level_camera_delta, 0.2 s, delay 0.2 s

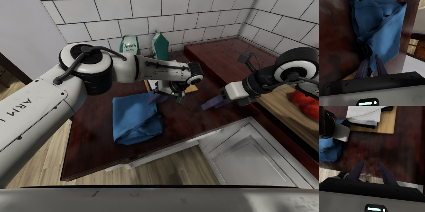R 227 365 292, -27 91 30, 93 17 31, 60. L -34 425 362, -58 80 17, -81 -54 -22, 26. Base. Head 0 52. Camera 1321, 0 78 62, 100 0 0

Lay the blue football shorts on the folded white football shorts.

L512498503501500496500 B500500500 E500500
